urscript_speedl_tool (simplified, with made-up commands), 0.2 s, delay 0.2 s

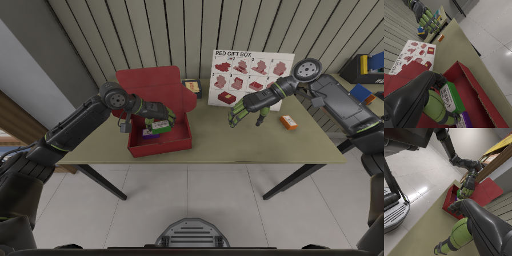R 199 376 349, -14 99 -2, -98 -14 -14, 91, tips 15 -6 124, 21 99 125, 4 100 125, -13 100 122, -28 99 105. L -129 433 388, -5 98 21, -97 1 -26, 74, tips 15 -1 124, 21 -90 125, 4 -90 125, -13 -90 121, -28 -88 109. Base. Head 0 49. Camera 1332, 0 75 66, 100 0 0

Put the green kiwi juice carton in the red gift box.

right: speedl(in_tool([0.000, -0.003, 0.000, 0.00, 0.00, 0.00]), a=5)
right: rq_move(14)
right: set_thumb([0.000, 0.000, 0.000])
right: set_index([0.000, 0.000, 0.000])
right: set_middle([0.000, 0.000, 0.000])
right: set_ring([0.000, 0.000, 0.000])
right: set_little([0.000, 0.000, 0.000])
left: speedl(in_tool([-0.072, -0.030, 0.152, 0.01, 0.00, 0.03]), a=5)
left: rq_move(97)
left: set_thumb([0.000, 0.000, 0.000])
left: set_index([0.000, 0.000, 0.000])
left: set_middle([0.000, 0.000, 0.000])
left: set_ring([0.000, 0.000, 0.000])
left: set_little([0.000, 0.000, 0.000])
set_base([0.000, 0.000, 0.00])
set_head([0.00, 0.00])
